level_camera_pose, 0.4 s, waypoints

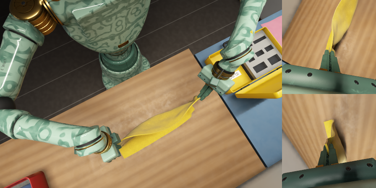R -97 660 -75, 25 95 -18, -46 28 84, 3. L 240 634 118, -24 84 -49, -61 27 75, 3. Base. Camera 874, -1 98 20, 100 1 0
R476665231525595482454528584003 L560658280476584451439527575003 B500500500

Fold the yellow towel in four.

R472672237524596484454526585000 L556665286474584452440525576001
